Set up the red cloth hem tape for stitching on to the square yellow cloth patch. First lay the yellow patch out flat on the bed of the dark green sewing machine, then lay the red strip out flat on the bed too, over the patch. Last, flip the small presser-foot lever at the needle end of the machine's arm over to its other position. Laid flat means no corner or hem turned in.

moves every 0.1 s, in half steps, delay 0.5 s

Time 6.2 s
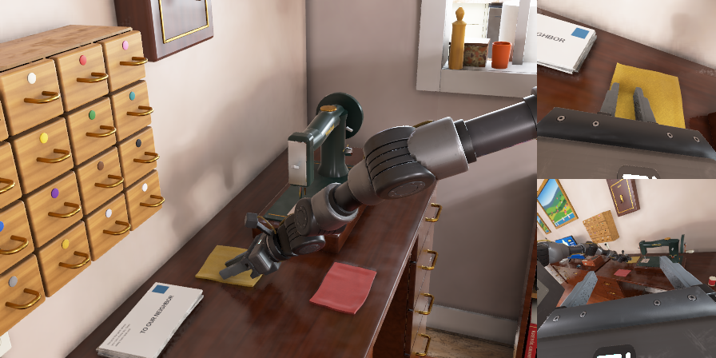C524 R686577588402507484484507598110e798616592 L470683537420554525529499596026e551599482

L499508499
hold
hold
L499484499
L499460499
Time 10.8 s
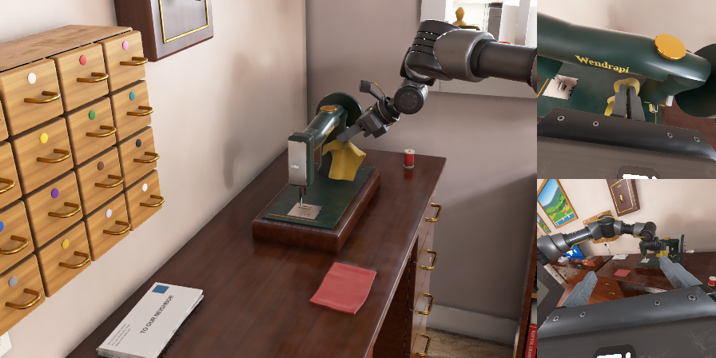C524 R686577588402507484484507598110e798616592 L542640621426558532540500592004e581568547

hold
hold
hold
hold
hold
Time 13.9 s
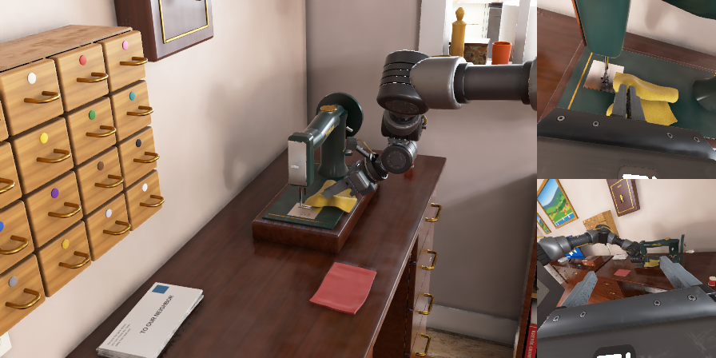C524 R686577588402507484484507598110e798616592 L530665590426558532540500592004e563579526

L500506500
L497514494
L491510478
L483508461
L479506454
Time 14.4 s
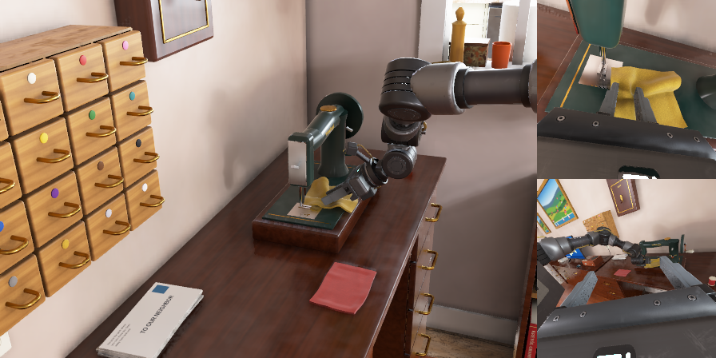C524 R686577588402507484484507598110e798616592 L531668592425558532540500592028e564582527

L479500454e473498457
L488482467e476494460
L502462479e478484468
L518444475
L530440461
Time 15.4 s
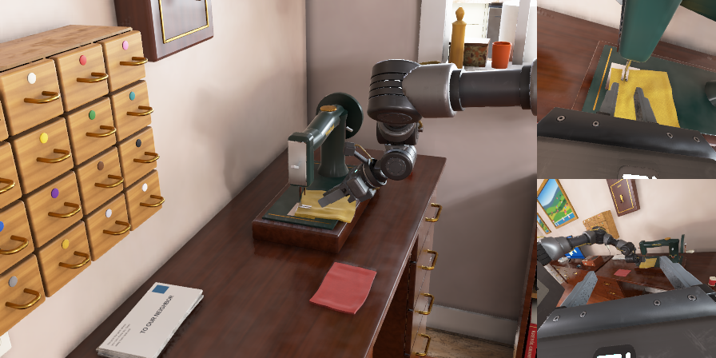C524 R686577588402507484484507598110e798616592 L529662580426559532540500592028e556578515

hold
L494502470500500497500
L488502440497500494500
L485502413495500491500
L485506399496502490500
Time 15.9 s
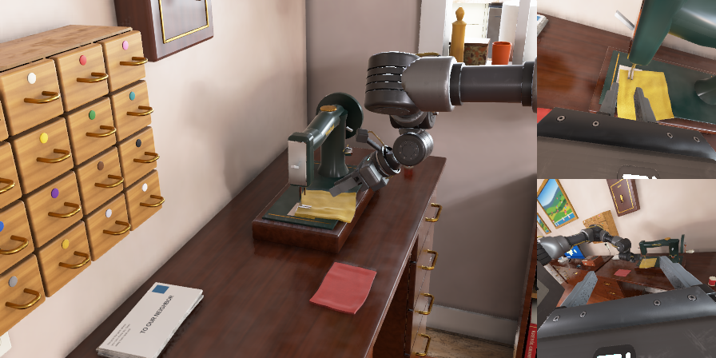C524 R686577588402507484484507598110e798616592 L534654573426558532540500592028e554574512

L488514393497502491500
L493522392497500494500e480498390
L500528394497500494500e488500391
L504532395497500494500e494510377
L504536395e503516366
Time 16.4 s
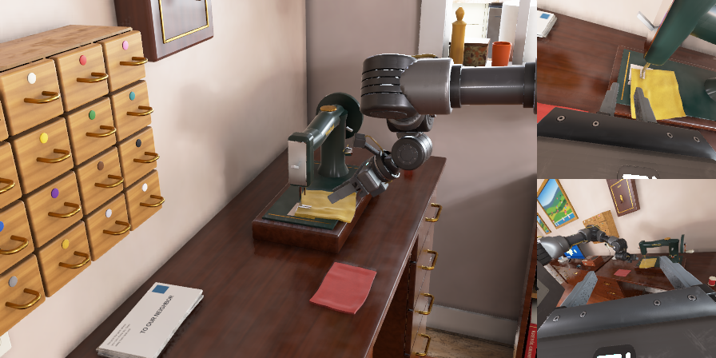C524 R686577588402507484484507598110e798616592 L532654563428562531540500592028e550573502

L502534397499502496500e515508363
L502534397499502496500e523502375
L502534402499502496500
L494542429
L483554461500500497500
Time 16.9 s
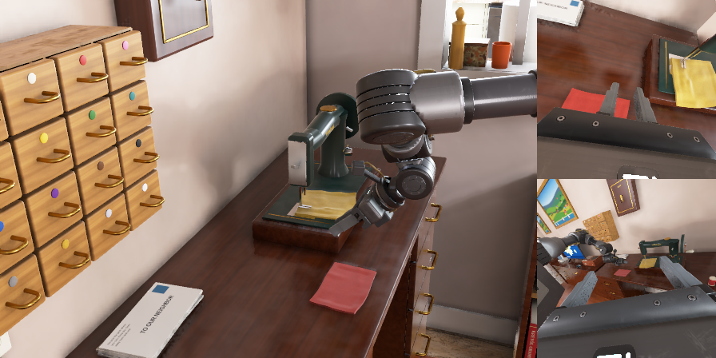C524 R686577588402507484484507598110e798616592 L531659537432567530540500592028e545573471

L478560488e498526524
L480552505
L490530504
L497508503
hold
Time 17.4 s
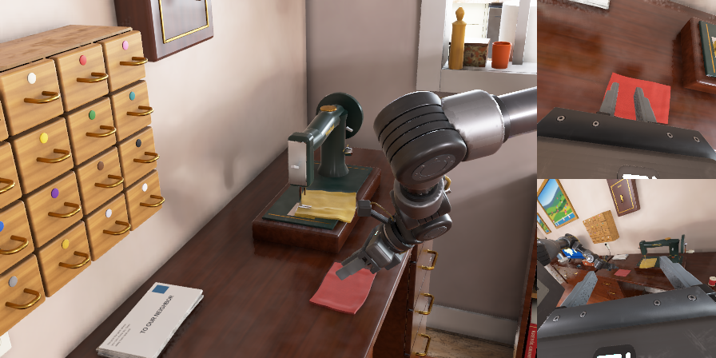C524 R687577588402507484484507598110e798616592 L531670509434570529541500591028e549575444

hold
hold
L497504503500502500500
L496508504
L497510503500502500500
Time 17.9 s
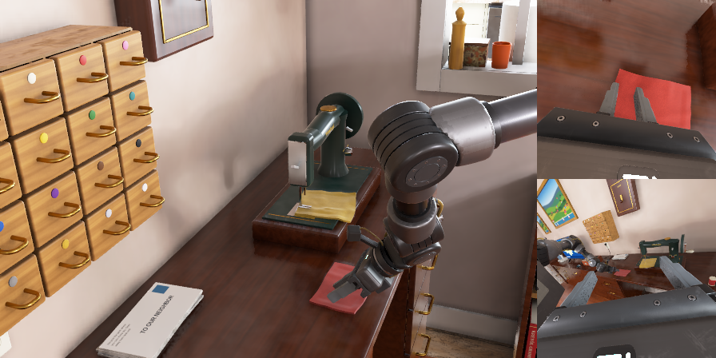C524 R686577588402507484484507598110e798616592 L527681508435570529540500591028e548579449

L499510501
L499510501
L499512501
L500512500
L500500500
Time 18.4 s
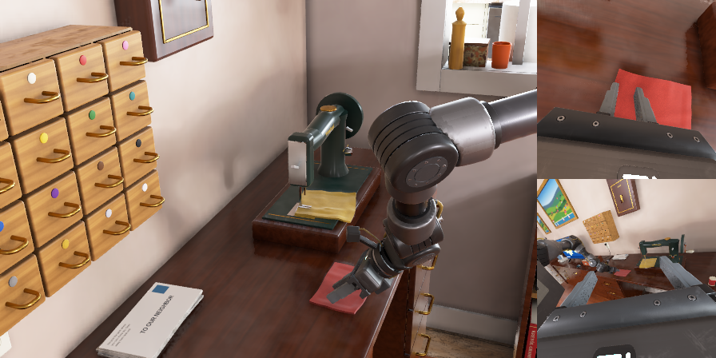C524 R686577588402507484484507598110e798616592 L527682508435570530541500591028e548580449

hold
L500500500
hold
hold
hold
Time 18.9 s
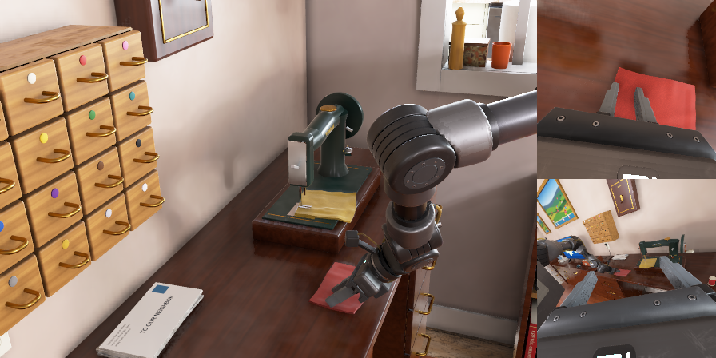C524 R687577588402507484484507598110e798616592 L526684508435570530542500591028e548581451

L500504500
L500508500500500500490
L500506497500500500490
L500506497500500500490
L499506496500500500490
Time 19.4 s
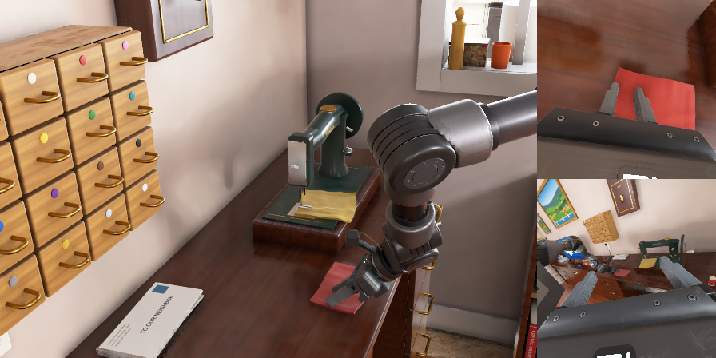C524 R686577588402507484484507598110e798616592 L526684508435570530542500591028e548581451

L497506497499502499491
L497506497499502499491
L497506497499500499495
L497506497500500500495
L499506499
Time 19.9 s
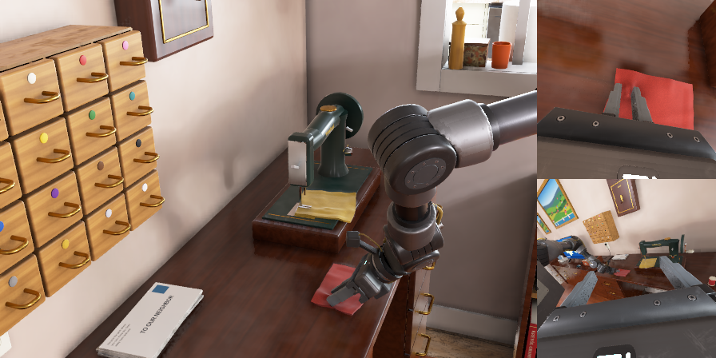C524 R687577588402507484484507598110e798616592 L526684508435569530541500591018e548581451

L499506499499500499500
hold
L499506499499500499490
L499504499
L500484500
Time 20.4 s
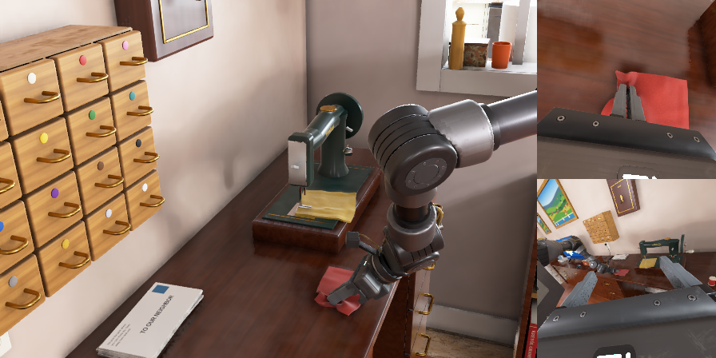C524 R687577588402507484484507598110e798616592 L526684507435569530542500591004e548581451

L500460500
L501436507
L507422513501502501500
L511410520501504501500
L509402527500504500500
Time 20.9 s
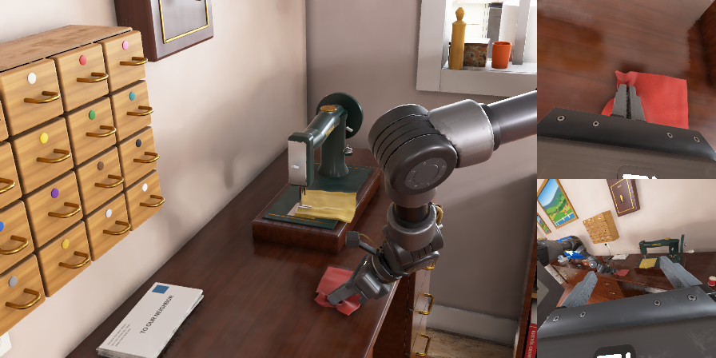C524 R687577588402507484484507598110e798616592 L526684507435570530542500591003e548581451

L511400536500504500500
L511404544500504500500
L511414561500506500500
L511428580500506503500
L511446594500504503500
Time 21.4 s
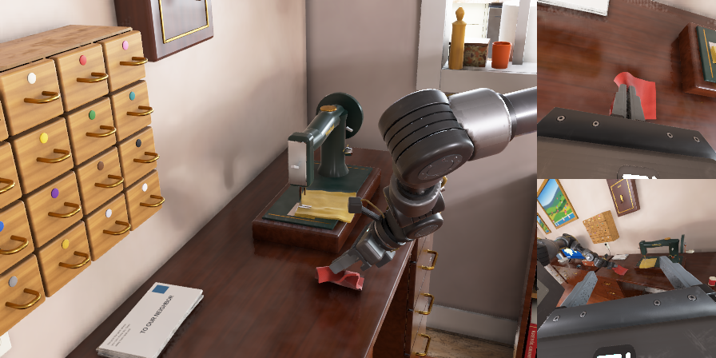C524 R686577588402507484484507598110e798616592 L528664511435570531544500590003e550573441

L512460604501504501500e477502622
L516472608503504500500
L519478608503504500500
L526486607506502497500e500494612
L529492610510502496500e508488602
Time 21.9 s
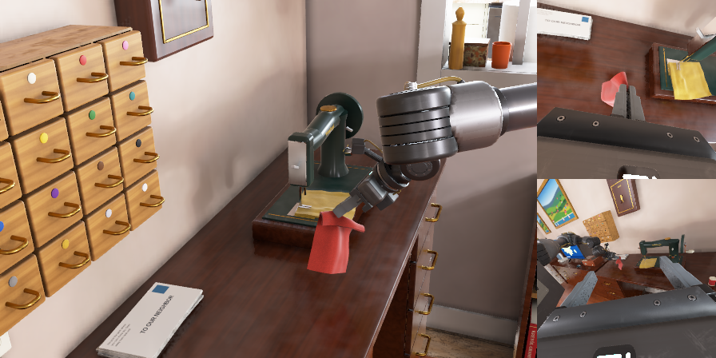C524 R686577588402507484484507598110e798616592 L531641526436569535548500587003e548570446

L529494610513500496500e514492597
L530496609512500495500e517498591
L532498607512500495500
L533498606514500495500
L532498604513500496500
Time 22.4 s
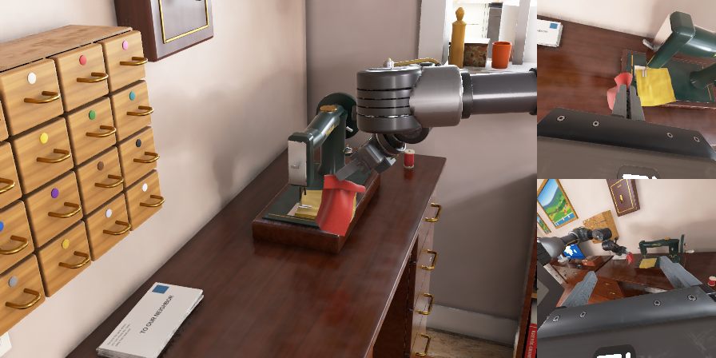C524 R686577588402507484484507598110e798615592 L535635555438568540551496586003e545570476

L527498603512500495500
L515500595513494491500
L497504579515488489500
L483508552512486489500
L479508528509486489500
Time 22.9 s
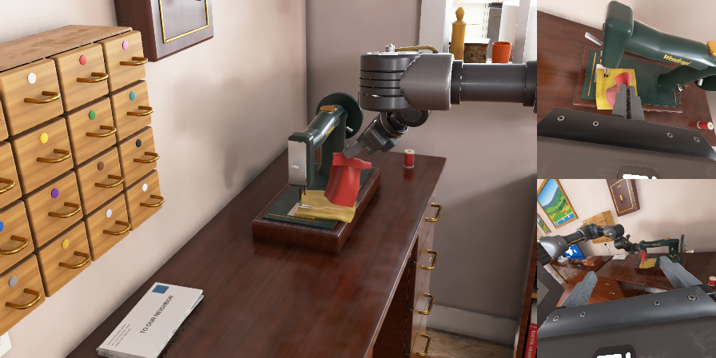C524 R686577588402507484484507598110e798616592 L543634584441566547550484585003e550570501

L485504511
L494500503503498497500
hold
hold
L500500497
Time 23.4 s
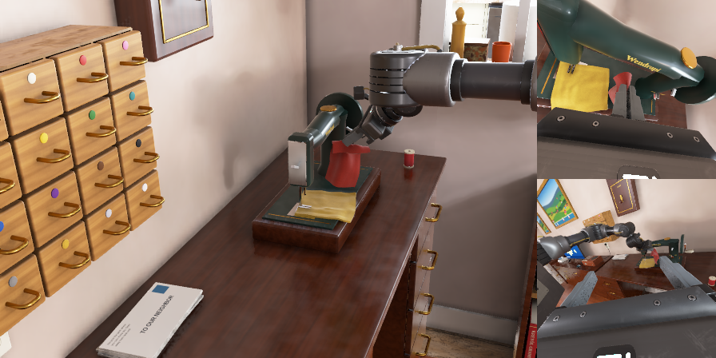C524 R686577588402507484484507598110e798616592 L544636604442566548540472587003e556573516

hold
hold
L500500500
hold
hold
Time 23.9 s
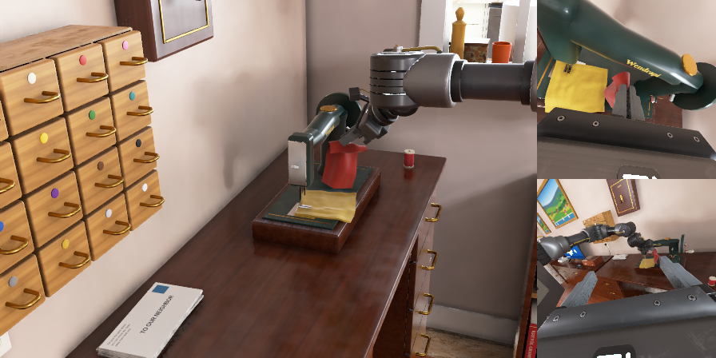C524 R686577588402507484484507598110e798616592 L542636605443566548538469587003e556573517

hold
hold
hold
hold
hold
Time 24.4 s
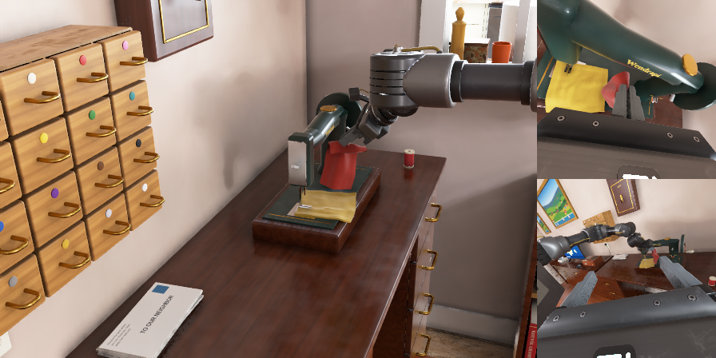C524 R686577588402507484484507598110e798616592 L542636605443566548538469587003e556573516

hold
hold
hold
hold
hold
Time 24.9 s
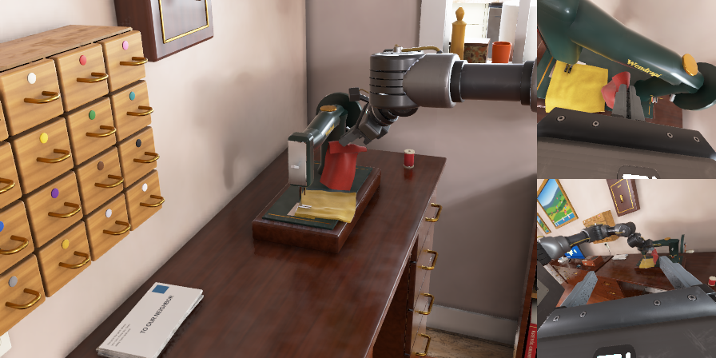C524 R686577588402507484484507598110e798616592 L542636605443566548538469587003e556573516

hold
hold
hold
hold
hold
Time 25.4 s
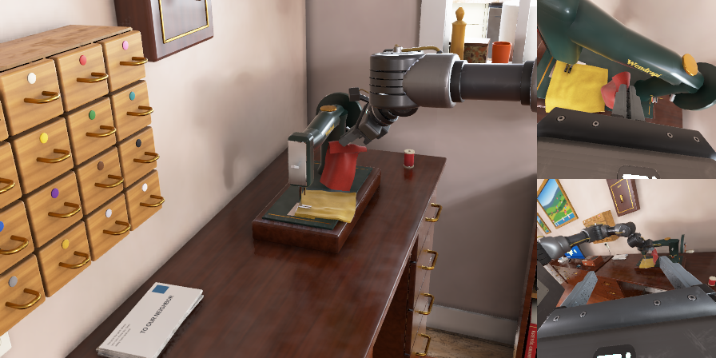C524 R686577588402507484484507598110e798616592 L542636605443566548538469587003e556573516

hold
hold
hold
hold
hold
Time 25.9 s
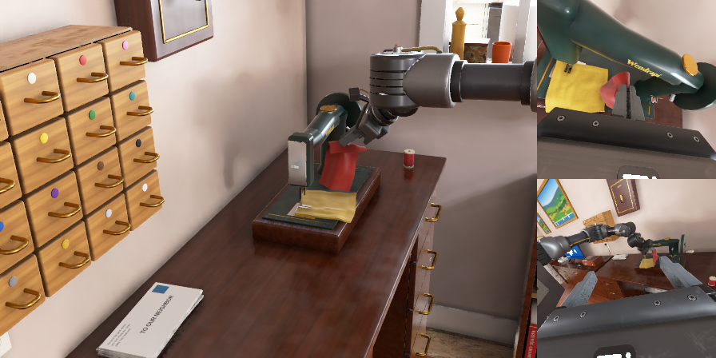C524 R686577588402507484484507598110e798616592 L542636605443566548538469587003e556573516

hold
hold
hold
hold
L492516480501498501500
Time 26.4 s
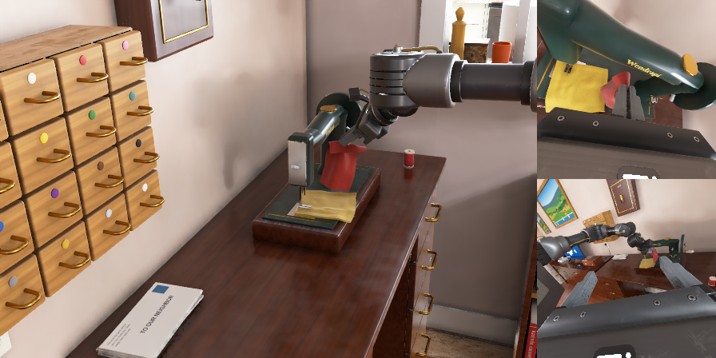C524 R686577588402507484484507598110e798616592 L542636605443566548538469587003e556573516

L484534460
L478546447496500504500
L475550444488500505500
L476554445484500507500
L482550454480500508500
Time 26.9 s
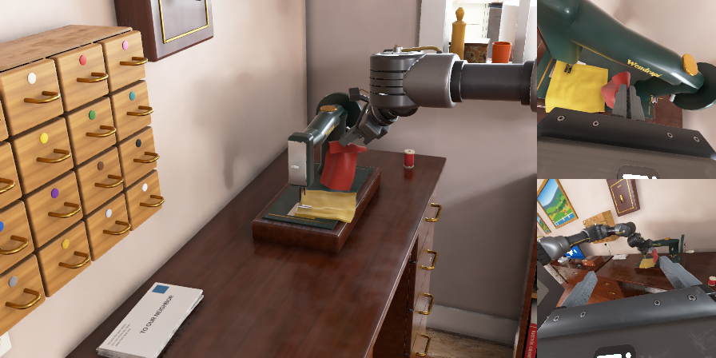C524 R686577588402507484484507598110e798616592 L542636605442566548538469587003e556573516

L487538466473500512500
L491524478468500516500
L493514484467500517500
L493512484464498517500
L495514486464498517500e536500565
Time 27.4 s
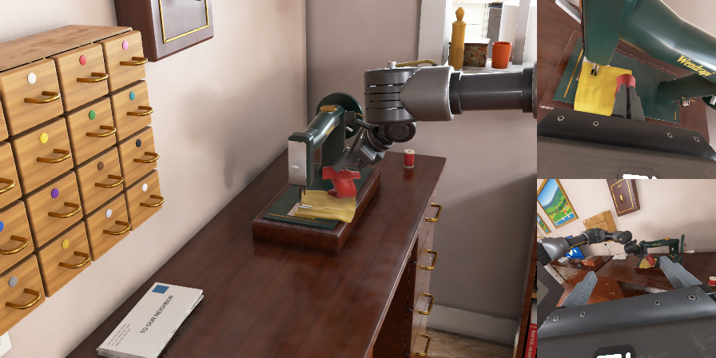C524 R686577588402507484484507598110e798616592 L536649591439567542539478590003e553578508

L495514486465500516500e542492565
L495514486464500517500e548490570
L493514484464500517500e553492568
L495512486464500517500e557494567
L495512486465500516500e560504562
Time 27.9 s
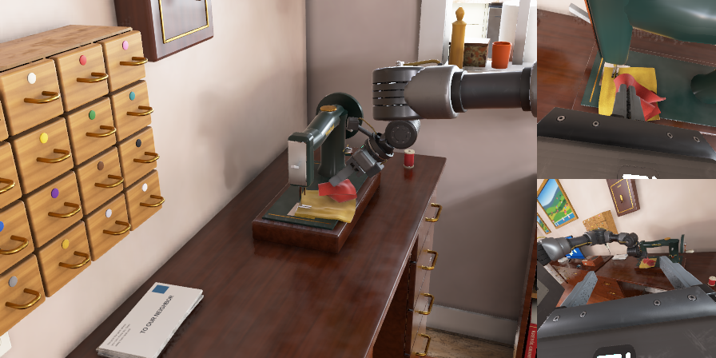C524 R686577588402507484484507598110e798616592 L534655585430568522540511591003e558580518

L493512487467500517500e558512553
L493514484465500516500e563526550
L495512486465500516500e566528548
L496510487468500516500e568530543
L498508489474500513500e553534530
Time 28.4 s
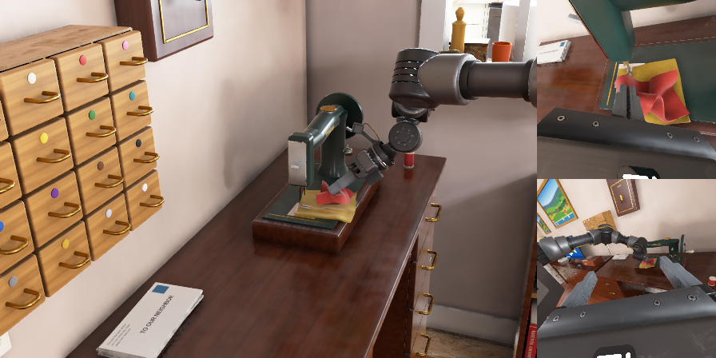C524 R686577588402507484484507598110e798616592 L533659582421561503536542583003e570579536

L497502494481500509523e538522517
L499500496
L499496499
L501496499
L501494501
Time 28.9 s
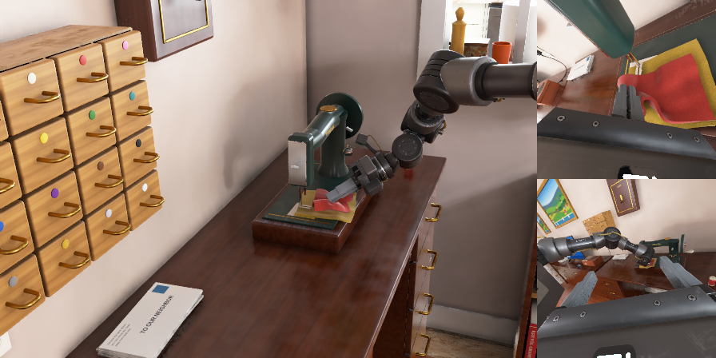C524 R686577588402507484484507598110e798616592 L531662578413548486528570565003e587584549

L504494507509500497500
L507494510519502494500
L509494516529502490500
L511492520533502488500
L513492523536502489500
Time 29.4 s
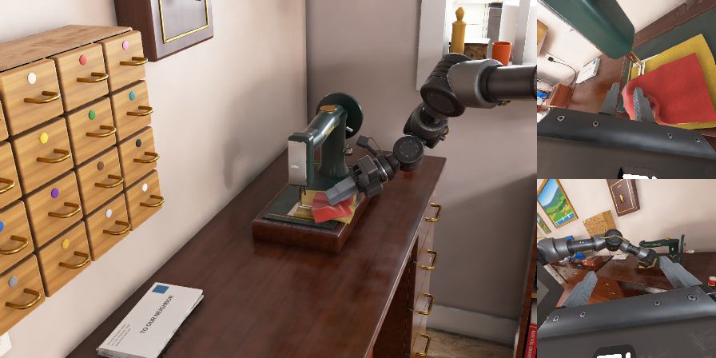C524 R686577588402507484484507598110e798616592 L531661577411543483525576559026e592587551

L513494523534502487500
L512494519529502490500
L508494512520502492500e483478488
L504496507510502496500
L501500504504500499500
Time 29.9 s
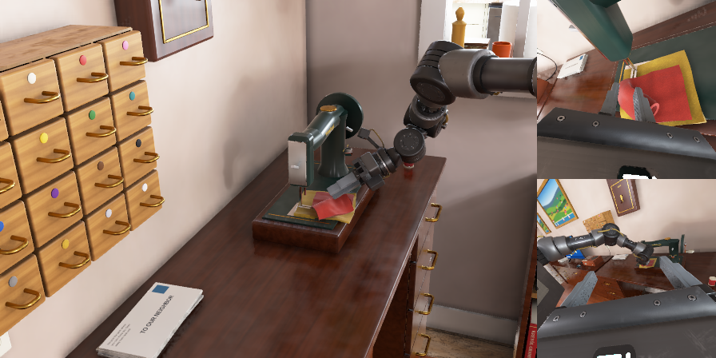C524 R686577588402507484484507598110e798616592 L533660581414551494531560574026e585579548

L500500500
hold
hold
L500500500e489510491
Le482520484
